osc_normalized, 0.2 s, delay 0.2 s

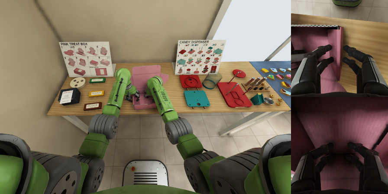R 639 -44 874, 34 5 -94, -11 99 1, 35, tips 18 -23 146, 18 29 146, -18 25 146, -18 -25 147. L 577 95 910, 2 -16 -99, -11 98 -16, 29, tips 19 18 147, 18 -28 150, -18 -22 147, -18 17 147. Base. Head 0 55. Camera 102 2 1607, 57 0 -82, 0 -100 0

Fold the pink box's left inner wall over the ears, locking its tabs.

[0.000, -0.002, 0.000, 0.000, 0.000, 0.000, 0.48, 0.000, 0.000, 0.006, 0.000, -0.006, 0.000, 0.000, 0.000, 0.000, 0.000, 0.000, 0.000, 0.001, 0.005, -0.015, 0.044, 0.006, 0.008, 0.91, 0.000, -0.041, -0.019, 0.000, 0.059, -0.020, 0.000, 0.044, -0.015, 0.000, -0.058, -0.018, 0.000, 0.000, 0.000, 0.000, 0.000]
